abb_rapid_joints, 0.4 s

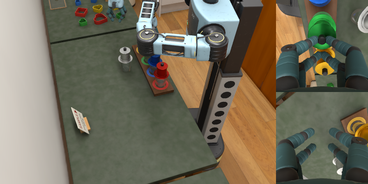R joints 101 62 -100 102 -85 89 53, 478 -298 200, 0 0 -100, -97 25 0, 27, tips 18 -22 130, 19 21 131, -19 21 131, -19 -21 131. L joints 85 -10 -88 92 -95 93 111, 306 -143 173, 0 0 -100, 99 17 0, 10, tips 19 13 130, 19 -14 130, -19 -7 130, -19 4 130. Torso joints 713. Base. Camera 424 1113 1128, -3 -67 -74, -100 5 0
T_ROB_R: MoveAbsJ [101.1,62.2,-100.1,101.7,-85.1,88.5,53.3], vmax, fine, tool0;
T_ROB_R: g_MoveTo 26.7;
T_ROB_R: Set_thumb [18.5,-21.7,130.4];
T_ROB_R: Set_index [18.6,21.2,130.6];
T_ROB_R: Set_middle [-18.6,20.8,130.9];
T_ROB_R: Set_ring [-18.6,-20.7,130.8];
T_ROB_L: MoveAbsJ [84.7,-9.5,-87.5,91.8,-95.1,93.3,111.0], vmax, fine, tool0;
T_ROB_L: g_MoveTo 10.2;
T_ROB_L: Set_thumb [18.5,12.9,130.1];
T_ROB_L: Set_index [18.6,-13.5,130.3];
T_ROB_L: Set_middle [-18.6,-6.6,130.2];
T_ROB_L: Set_ring [-18.6,4.0,130.2];
Set_torso [713.0];
Set_base [0.0,0.0,0.0];

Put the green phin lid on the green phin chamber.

T_ROB_R: Set_thumb [18.5,-21.5,130.4];
T_ROB_R: Set_index [18.6,21.1,130.7];
T_ROB_R: Set_middle [-18.6,20.9,130.8];
T_ROB_R: Set_ring [-18.6,-20.3,130.8];
T_ROB_L: MoveAbsJ [84.3,-9.5,-88.0,91.7,-95.5,92.8,110.9], vmax, fine, tool0;
T_ROB_L: g_MoveTo 0.0;
T_ROB_L: Set_thumb [18.5,11.9,130.1];
T_ROB_L: Set_index [18.6,-14.5,130.3];
T_ROB_L: Set_middle [-18.6,-5.6,130.2];
T_ROB_L: Set_ring [-18.6,5.0,130.2];
